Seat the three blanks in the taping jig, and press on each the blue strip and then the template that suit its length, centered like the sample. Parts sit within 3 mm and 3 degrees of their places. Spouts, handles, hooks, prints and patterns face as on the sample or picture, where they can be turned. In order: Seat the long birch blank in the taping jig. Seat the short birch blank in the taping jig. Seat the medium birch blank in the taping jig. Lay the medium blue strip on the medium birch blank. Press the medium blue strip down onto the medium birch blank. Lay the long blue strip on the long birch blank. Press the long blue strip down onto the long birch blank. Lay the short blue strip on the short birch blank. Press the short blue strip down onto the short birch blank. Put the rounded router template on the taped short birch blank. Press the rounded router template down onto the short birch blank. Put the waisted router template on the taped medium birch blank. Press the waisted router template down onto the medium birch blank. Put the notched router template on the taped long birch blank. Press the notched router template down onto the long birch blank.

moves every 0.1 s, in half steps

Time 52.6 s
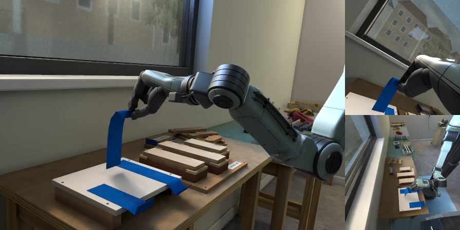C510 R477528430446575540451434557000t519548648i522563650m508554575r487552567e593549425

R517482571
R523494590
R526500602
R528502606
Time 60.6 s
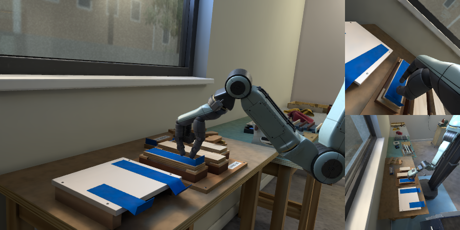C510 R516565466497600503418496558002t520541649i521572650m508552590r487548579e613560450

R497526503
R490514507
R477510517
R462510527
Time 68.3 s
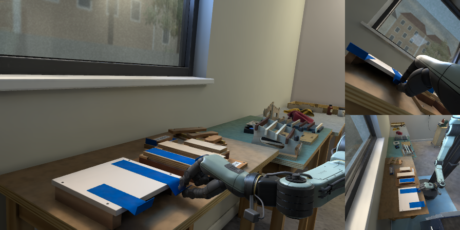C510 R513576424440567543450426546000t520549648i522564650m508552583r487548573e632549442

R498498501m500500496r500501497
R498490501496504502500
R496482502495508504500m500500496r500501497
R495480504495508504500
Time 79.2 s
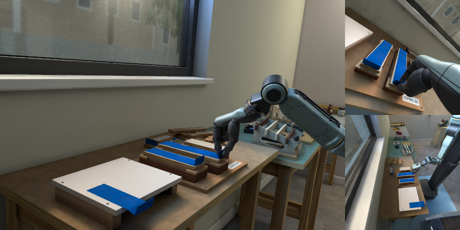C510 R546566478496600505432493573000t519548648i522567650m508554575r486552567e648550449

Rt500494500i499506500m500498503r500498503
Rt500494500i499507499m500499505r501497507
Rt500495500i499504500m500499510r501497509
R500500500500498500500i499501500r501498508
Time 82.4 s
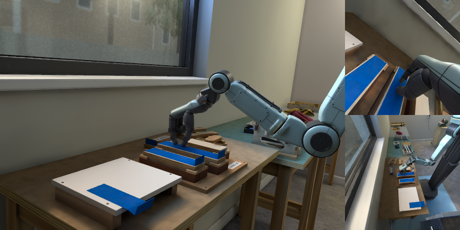C510 R510566504498600502419497558000t520543649i521572650m508552590r487549580e612545461

R450510535t501505498
R451508534
R453506533t499498500i499504501
R457506531t499496501i499506502
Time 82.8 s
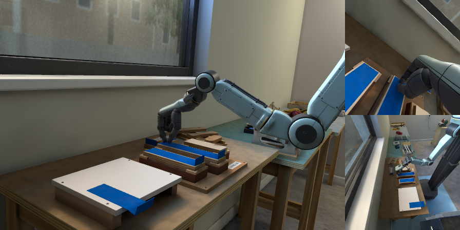C510 R499567511497600502419496558000t521548647i522568649m508552590r487549580e603541466

R474506520t499495502i499507502
Rt499495502i500502501
Rt499496501i500499499
Rt499496501i500498499
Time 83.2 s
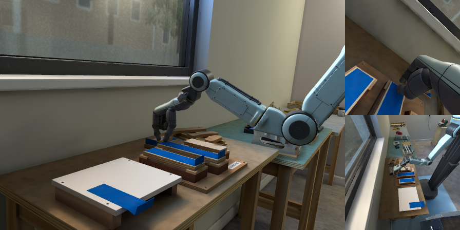C510 R496566514497600502419496558000t520543648i521573651m508552590r487549580e599539467

R500506500
R501492497t499495501
R502478488501500502500t499493501i500502500
R501470456505500507500t500496500
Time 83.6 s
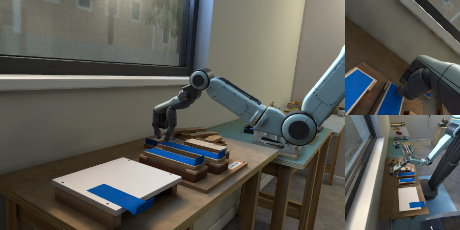C510 R496564513496600503419495558004t519539649i521572650m508552590r487549580e600539467

R502472423507502512500t500499500
R500478404508502514500
R499484396510502513500t500502500
R499490396510502513500t500501500
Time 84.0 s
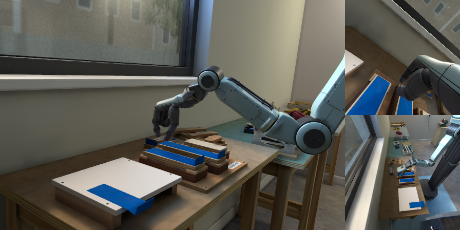C510 R495559494487599509421484559006t519538649i521574650m508552590r487549580e606543458

R500492398508500514500
R500492398506500513500
R499492396506502513500
R499494396507502510500
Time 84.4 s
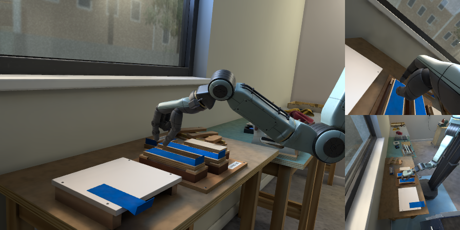C510 R495557472477596515424472559005t519538649i521574650m508552590r487549580e613546449

R497496397507502510500
R497498397504502509500
R497498397503502507500
R498498399503500507500
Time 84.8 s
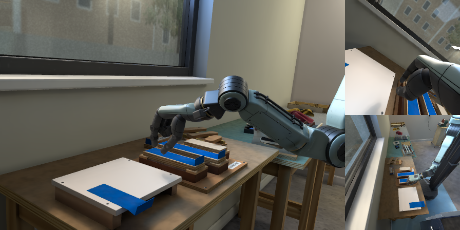C510 R494556449470593520427464559005t519538649i521574650m508552590r487549580e614546442

R497500397504500505500
R497500397502502504500
R497500397502502504500
R498502399502502504500
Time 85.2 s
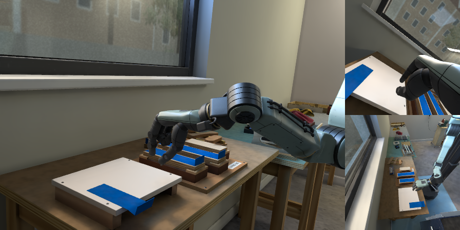C510 R493556426467591523430459558005t519538649i521574650m508552590r487549580e610544434

R498504399
R496506399500500500500
R496510399500502500500
R496514404
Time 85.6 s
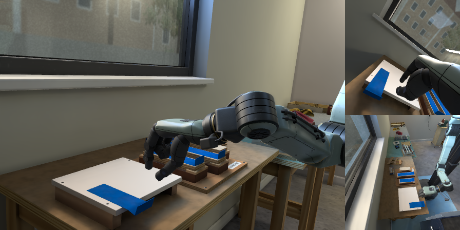C510 R493557404466591525431458559005t519538649i521574650m508552590r487549580e605539423

R498518414
R499518437500500500500
R499518461
R499512483
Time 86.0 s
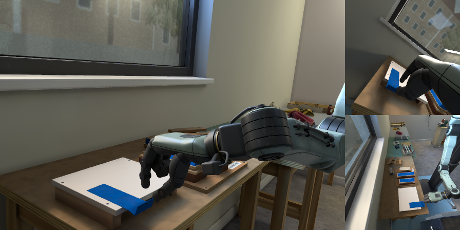C510 R492561390466590526432457559005t519538649i521574650m508552590r487549580e601535415

hold
hold
hold
hold
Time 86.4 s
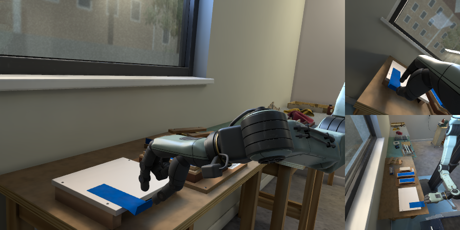C510 R492562389466591525432458559005t519538649i521574650m508552590r487549580e601534415

R497514503
R492528508497500499500
R491532508
R492528506
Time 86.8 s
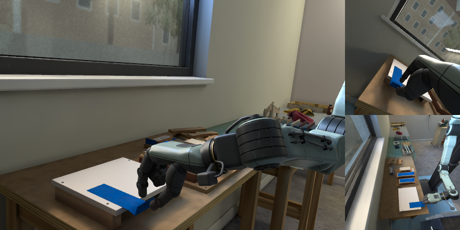C510 R491567390466591524431459560005t519538649i521574650m508552590r487549580e601535415

R492526506
R493520505
R497512503
hold
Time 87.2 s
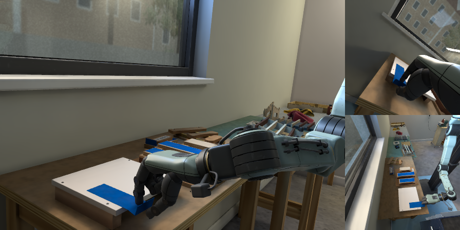C510 R490571391466591524431459560005t519538649i521574650m508552590r487549580e600534416

hold
Rt500503500
Rt500506500i500497501
hold
Rt500506500i500495500
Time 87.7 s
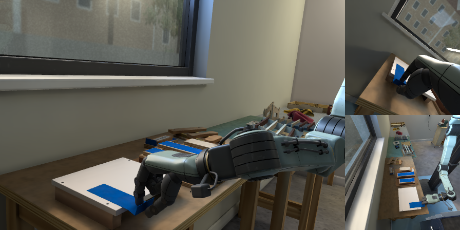C510 R490571391466591524431459560000t519543649i521572651m508552590r487549580e600535416

Rt500505500i501493500
Rt500505500i501493500
Rt500505500i501494500
Rt500503498i500496498
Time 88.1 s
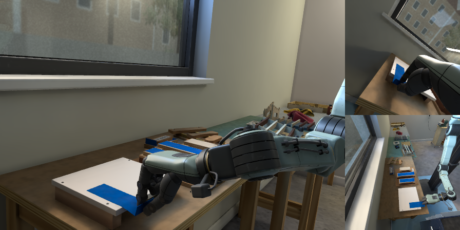C510 R490571391466591524431459560000t519548649i522565651m508552590r487549580e600535416

Rt501507497i501493497m500500497r500500497
Rt501512495i502489495m500499496r500500496
hold
R500498500i502488495m500500496r500500497
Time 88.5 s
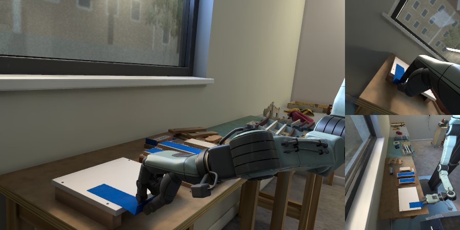C510 R490571391466591524431459560000t519549648i522564650m508552586r487549576e600535416

R498492501498506501500i502489496m500500496r500500497
R497486503496512502500m500500496r500500497
R495478504499512503500m500500496r500500497
R492474506501510506500m500500496r500501497
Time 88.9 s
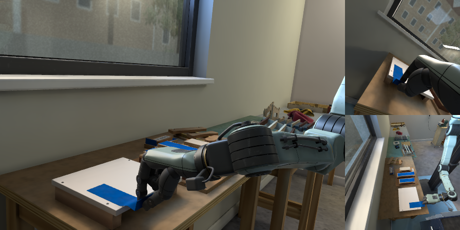C510 R489568391467591525436459565000t519549648i522564650m508552581r487549573e598533414

R491466508504506509500
R491460508507502510500m500501497r500501497
R487452510509500511500
R484444513510500513500
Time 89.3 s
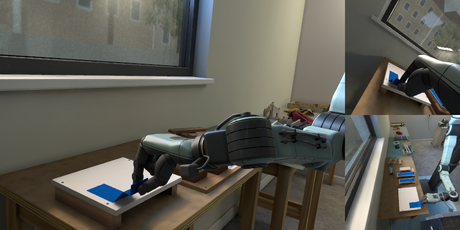C510 R486561394461587529441452564000t519550648i522565650m508553578r487550569e597532413

R480432515511500515500t502510497m500501498r500501498
R475440522510500513500
R469456524506500508500
R472472521
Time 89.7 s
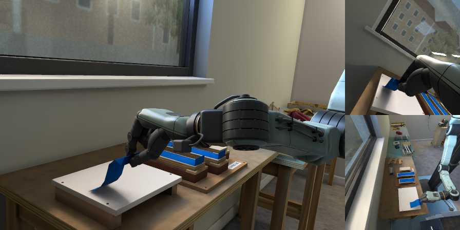C510 R480547398454582535445443561000t519550648i522564650m508554576r487551567e595531414

R483486512501500502500
hold
hold
R502500499
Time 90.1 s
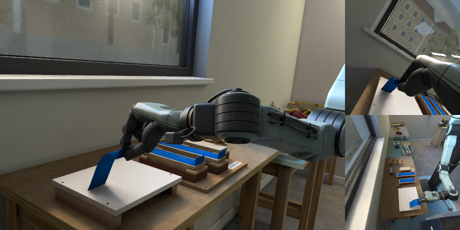C510 R478545399453581535446442561000t519550648i522564650m508554576r487551567e593530414

R496500502
R488494507
R480484515
R486472519
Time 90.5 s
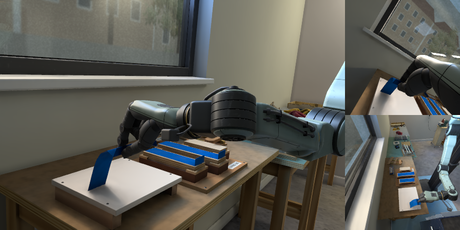C510 R476544401453581535446442561000t519550648i522564650m508554576r487551567e592529414

R498466520
R512466528
R520468542
R529480564
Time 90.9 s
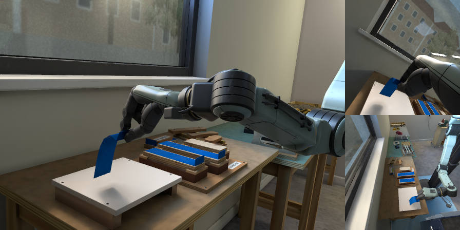C510 R477537407453581535446442561000t519550648i522564650m508554576r487551567e593531417

R539494581
R544500592
R545500596
R545500596
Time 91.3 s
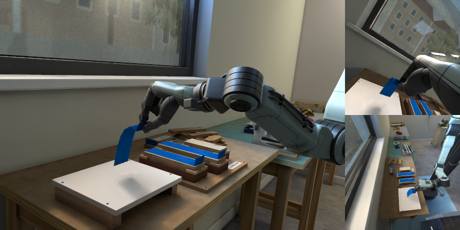C510 R486536426453581534445442561000t519550648i522564650m508554576r487551567e603540429

R547500595
R545500596
R545502596
R545502596
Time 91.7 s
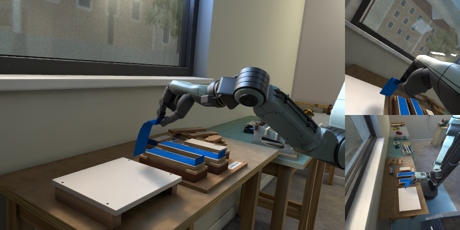C510 R496536448453581534445443561000t519550648i522564650m508554576r487551567e615546439

R547500595
R547500595
R545500596
R546500598
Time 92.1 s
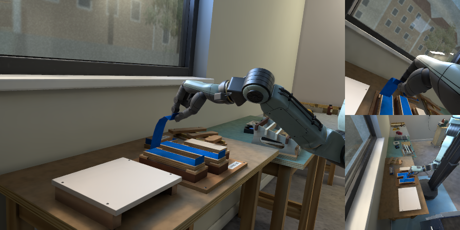C510 R507536469453581534445443561000t519550648i522564650m508554576r487551567e628549447

R545500596
R547502595
R547500595
R547500595
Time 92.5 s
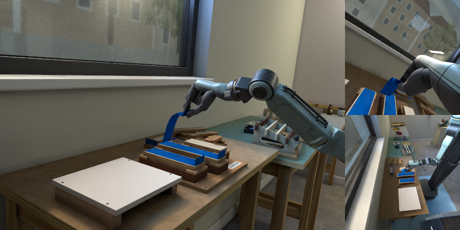C510 R517536490453581534445443561000t519550648i522564650m508554576r487551567e638550450

R545500594
R544504592
R542506589t503510497r500501500
R539514575
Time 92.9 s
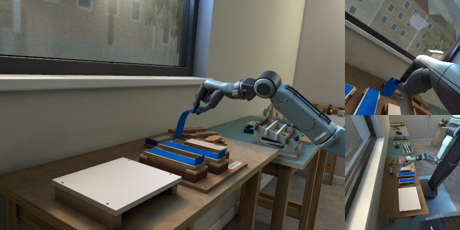C510 R527537510453581534445443561000t519550648i522564650m508554576r487551567e644550449

R533520556
R533524521
R536524487
R539520470
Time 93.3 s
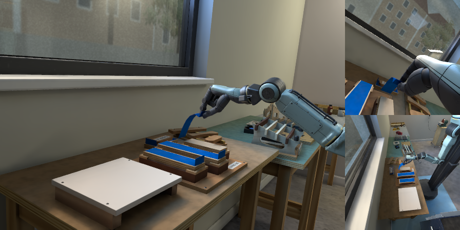C510 R534542516453581535446442561000t520550648i522564650m508554576r487552567e650550445

R543516469498502496500
R538512473493500488500
R532510478485500480500
R524512485483500475500
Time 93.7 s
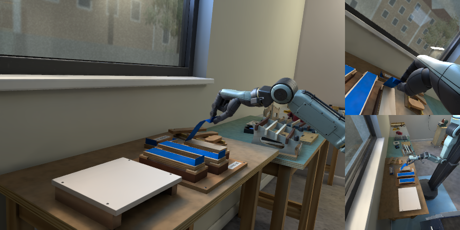C510 R543545510459586530442450564000t520550648i522564650m508554576r487552567e657549442

R518512490483500475500
R510510498485500480500
R506508504490500487500
R504504505
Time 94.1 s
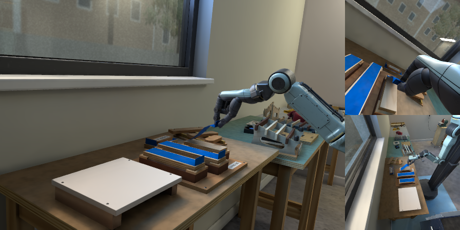C510 R547548509472594521436466568000t520550648i522564650m508554576r487552567e650550445

hold
R501500502
hold
hold
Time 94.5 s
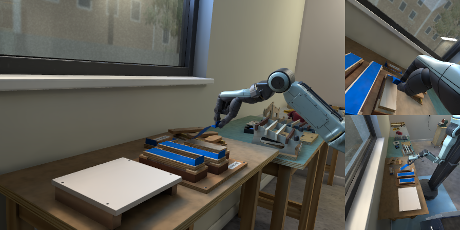C510 R547548509473594521435466569000t520550648i522564650m508554576r487552567e650550445

R504506500
R509512501502502499500
R510510502
R509506505
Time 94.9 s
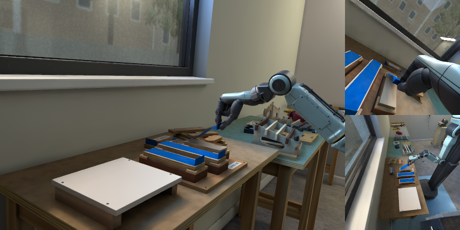C510 R549550509473594522436466569000t520550648i522564650m508554576r487552567e652549444

hold
hold
hold
hold
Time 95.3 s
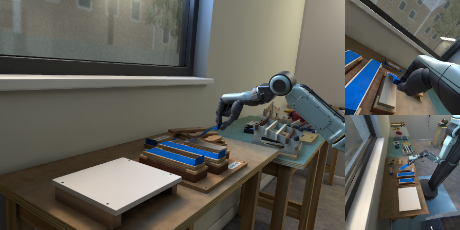C510 R549550510474594522436466569000t520550648i522564650m508554576r487552567e652549444

hold
R503508497
R505514496499498498500
R507516495497498497500
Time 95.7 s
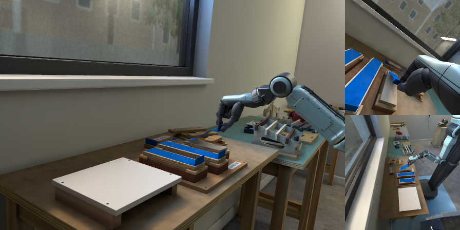C510 R550552509474594521435467568000t520550648i522564650m508554576r487552567e653549443

R507516497496500495500
R506518498496500495500
R505518496495500493500
R507524495493500488500
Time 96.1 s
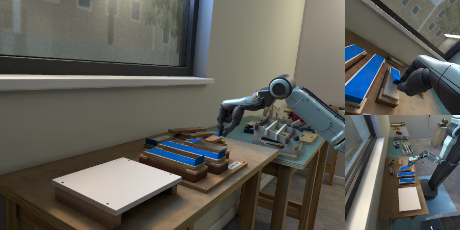C510 R551556508479596517434473570000t520550648i522564650m508554576r487552567e654549443

R507532495489500485500
R507538495488500483500
R505536496488500483500
R504530498489500485500
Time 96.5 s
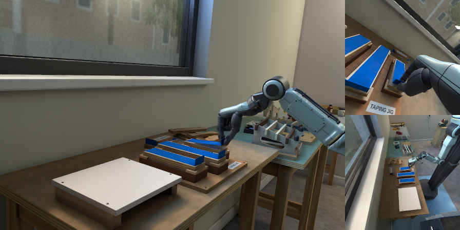C510 R553564507491599509431487571000t520550648i522565650m508554576r487552567e650550445

R502522499493500488500
R500510500
R502502499
hold
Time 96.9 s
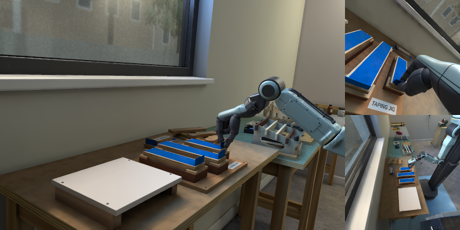C510 R553566507494600507431491572000t520550648i522565650m508554576r487552567e648550446

hold
R502500499t502508497i501491497
Rt501503499i500497499
Rt500499500i500501500
hold
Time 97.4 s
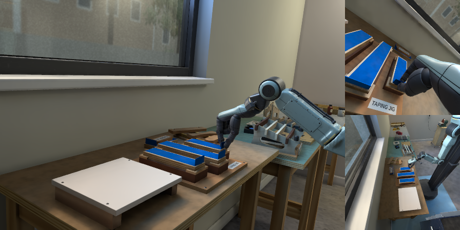C510 R553566507494600507431491572000t520549648i522566650m508554576r487552567e648550446

Rt500499500i500501500
Rt500499500
Rt501497500i500502499
Rt500493500i499506499m500499503r500499503
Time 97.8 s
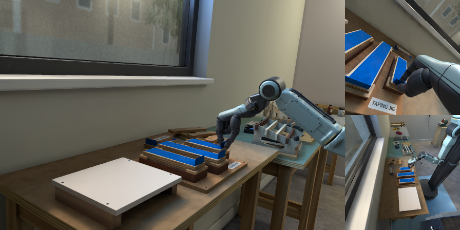C510 R553566507494600507431491572000t520547648i522568650m508554576r487552567e648550446

Ri499507499m500500505r500499506
Rt500495500m500497507r500499506
R500500500497500499500i500501500m500499508r500499507
R496500502493494494500i500498501m500500505r500499506
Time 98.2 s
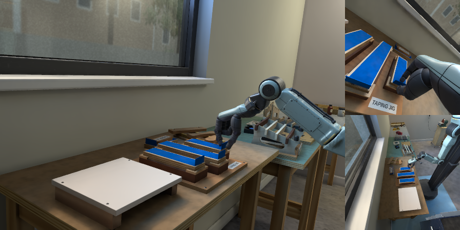C510 R553566507495600505430493571002t520541648i521574650m508551584r487550575e647550446

R494500502490486491500m500501505r500498505
R495506504493490494500t500499500r500499503
R499512503
Rm499500502
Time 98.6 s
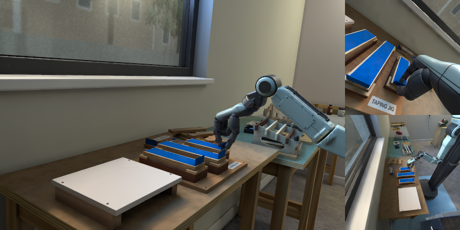C510 R552567507498600502426497567001t520541648i521571650m508552588r487549579e644550449

R501506497499498498500i500502500
R499488498500486500500
R500468500503476501500i500501500
R495460504503484501500
